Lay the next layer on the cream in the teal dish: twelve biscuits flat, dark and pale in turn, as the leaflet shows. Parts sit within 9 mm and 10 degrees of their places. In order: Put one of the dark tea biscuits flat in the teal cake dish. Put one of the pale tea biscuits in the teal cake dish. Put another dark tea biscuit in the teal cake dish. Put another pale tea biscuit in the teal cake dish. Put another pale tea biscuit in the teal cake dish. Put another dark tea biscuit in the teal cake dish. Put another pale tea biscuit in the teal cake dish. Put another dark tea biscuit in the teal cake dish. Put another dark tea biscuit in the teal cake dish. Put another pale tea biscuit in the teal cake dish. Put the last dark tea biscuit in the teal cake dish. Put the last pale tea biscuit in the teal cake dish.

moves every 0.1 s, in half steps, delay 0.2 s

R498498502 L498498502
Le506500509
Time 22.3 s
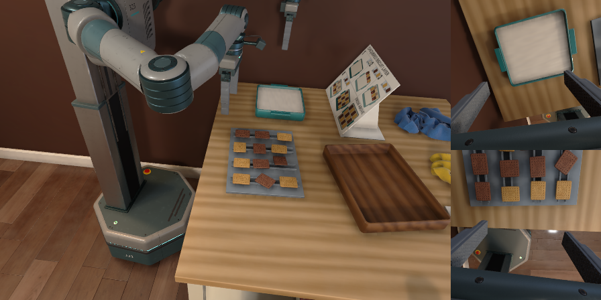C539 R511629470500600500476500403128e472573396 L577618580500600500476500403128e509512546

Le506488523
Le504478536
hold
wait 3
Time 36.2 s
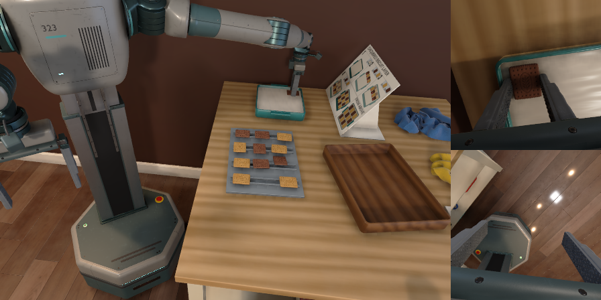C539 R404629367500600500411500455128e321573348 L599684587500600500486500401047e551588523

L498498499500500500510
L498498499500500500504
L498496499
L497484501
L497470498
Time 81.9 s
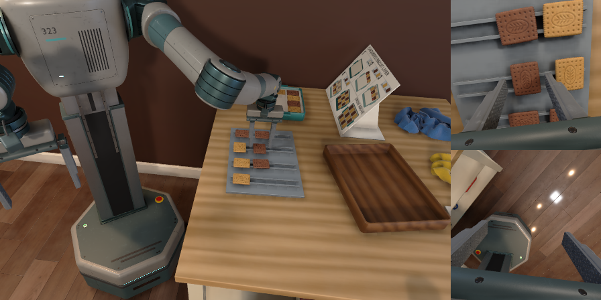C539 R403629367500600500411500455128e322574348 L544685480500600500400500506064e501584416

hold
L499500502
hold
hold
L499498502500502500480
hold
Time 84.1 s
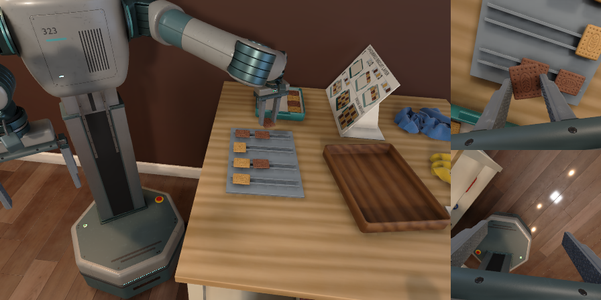C539 R403629367500600500411500455128e322574348 L554672506502600502408502461047e523576432

L543498626505450496500
L543498626505450496500
L543498626505450496500
L543496623502448497500
L542496625502448497500
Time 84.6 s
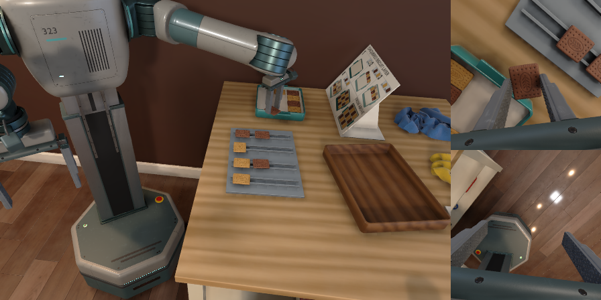C539 R404629367500600500411500455128e322574348 L563673530502600504427505432047e538578451

L542496625502450497500
L542498625503450495500
L542498625503450495500
L541498618503452495500
L536498608502456497500
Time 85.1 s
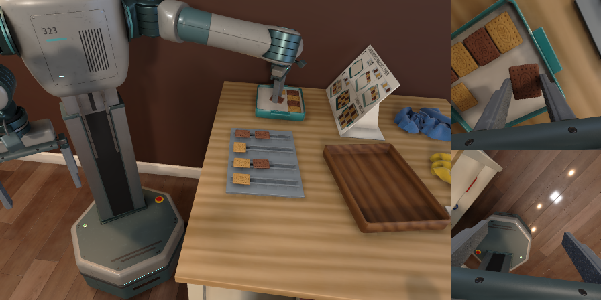C539 R404629367500600500411500455128e322574348 L572673554502600506454506412047e548579473

L530500590502464497500
L522500569502472497500
L514500546502480497500
hold
L502498513
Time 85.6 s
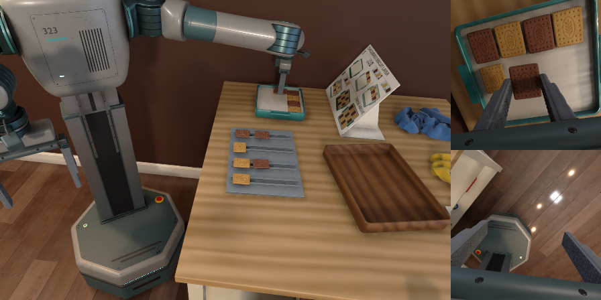C539 R404629367500600500411500455128e321574348 L579673573501600508480508402047e552581491

hold
hold
L497498501
hold
hold
hold
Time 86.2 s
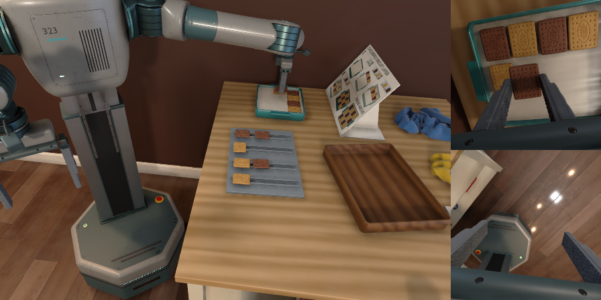C539 R404629367500600500411500455128e321574348 L580673577502600509485509401047e552582494

L497498498
hold
hold
L496498500
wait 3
L497508501
L497518501
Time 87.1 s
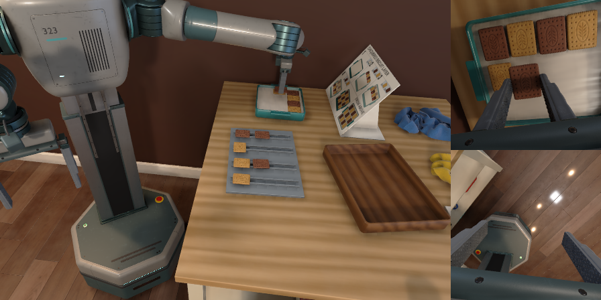C539 R404629367500600500411500455128e322574348 L580673576502600509485509402047e552582494

L499532502
L499540502499500502500
L499538502
L497534501
L497524501
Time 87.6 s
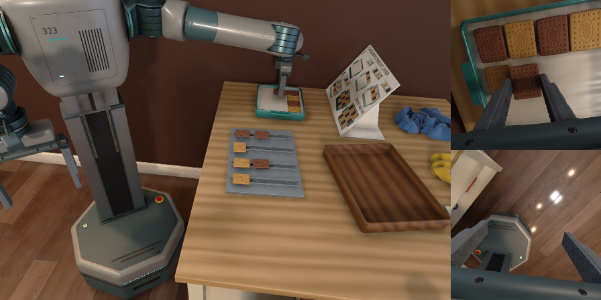C539 R404629367500600500411500455128e322574348 L580678576501600509485509401047e552583495

L497516501
hold
hold
hold
hold
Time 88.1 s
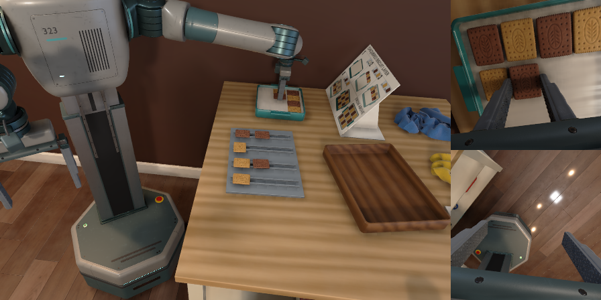C539 R404629367500600500411500455128e321574348 L580683576501600509485509401047e552586496

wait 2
L497498501500500500510
L497498501500500500504
L497490501
L497476501
L493460489
L483446466499500502500
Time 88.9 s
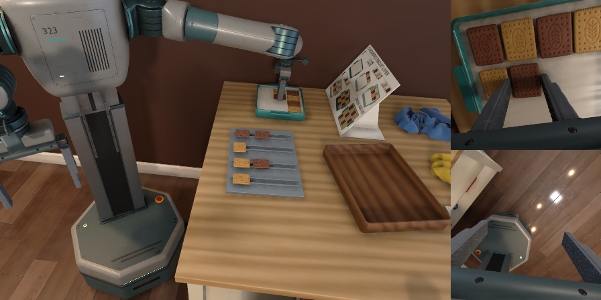C539 R404629367500600500411500455128e322574348 L580683576501600509485509401051e552586496

L472444434
L457454400497498505500
L447468375499498506500
L440482362498498508500
L439490356
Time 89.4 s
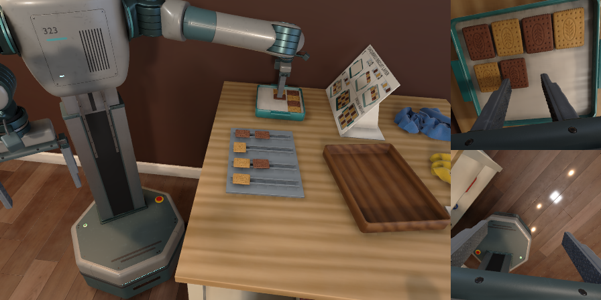C539 R404629367500600500411500455128e321574348 L577675569500600508485508401051e551581487

L437494355498498508500
L436498354498498508500
L437498353498498508500
L437498353498498508500
L438498354498498508500
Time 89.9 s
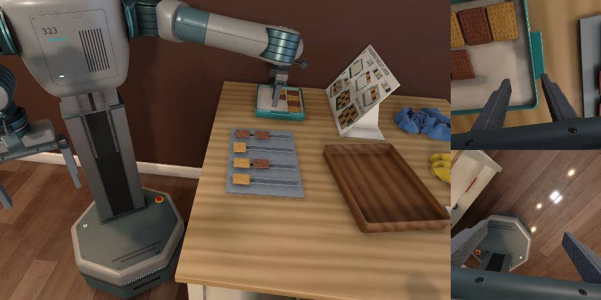C539 R404629367500600500411500455128e322574348 L566672541496600507486507401051e543576461

L438496354498498508500
L436498354498498508500
L436498354496500507500
L436498354496500507500
L437498355496498507500
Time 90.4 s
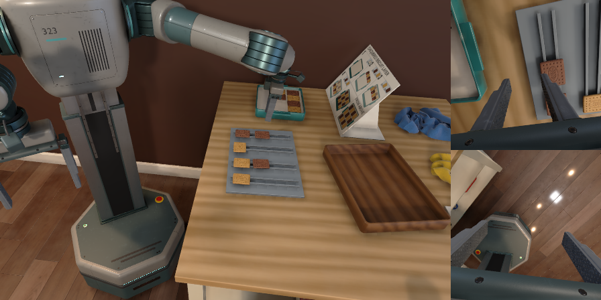C539 R404629367500600500411500455128e322574348 L554673513491599506487505401051e528572438

L437498355498498508500
L438496354498498508500
L438498354498498508500
L438498354
L437498355498498508500
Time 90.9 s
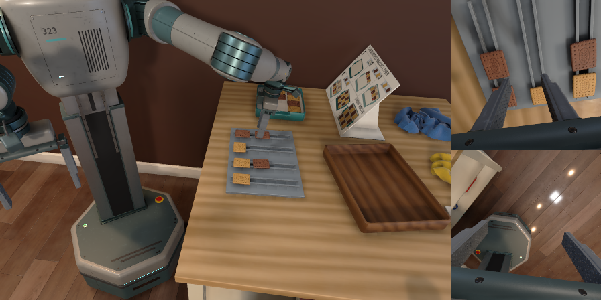C539 R403629367500600500411500455128e322574348 L542672484487599505488503401051e508567419

L438500354
L439502356498498508500
L442512363
L449522379496498507500
L459530405
